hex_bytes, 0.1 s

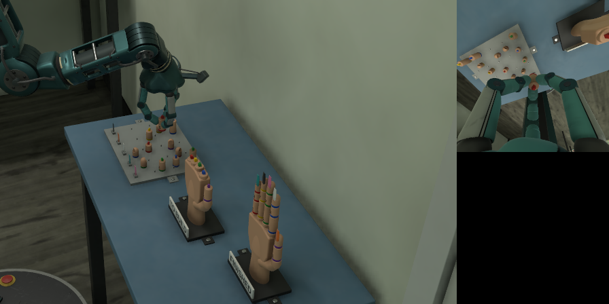R -110 910 1391, 0 100 1, -52 1 -86, 10, tips 0 -12 150, 13 7 151, -12 7 150. Base. Camera 1088, 3 58 81, 100 -5 0

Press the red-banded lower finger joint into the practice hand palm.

8FF8517BB7FF7FE953ACD800800800800800800800800800800800800
